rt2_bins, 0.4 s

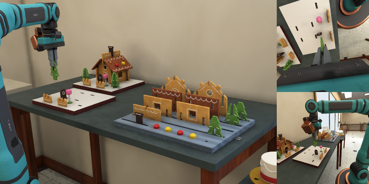R 373 315 183, 0 -1 -100, -97 -25 0, 7. Camera -232 -1210 474, 55 79 -27, 81 -58 -4

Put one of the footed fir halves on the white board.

0 116 161 83 128 128 128 237
